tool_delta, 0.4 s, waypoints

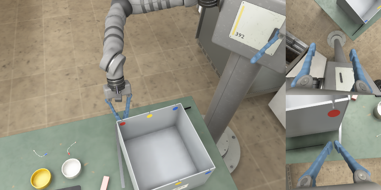R -77 828 501, 10 92 -38, -94 -4 -33, 6. L 389 492 461, 0 100 0, -75 0 67, 124. Camera 894, 1 80 60, 100 -1 0

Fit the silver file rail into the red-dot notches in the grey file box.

R498530505496502519502 L500500500
